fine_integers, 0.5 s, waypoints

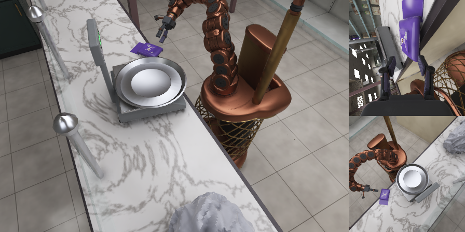R 254 -418 1012, 74 49 -46, -38 -25 -89, 55. Camera 732 736 1891, -26 -53 -80, -89 45 0
25405,-41777,101232,-18514,9979,-6038,5534

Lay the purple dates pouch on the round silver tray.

27488,-40180,96979,-17524,8988,-6320,5562
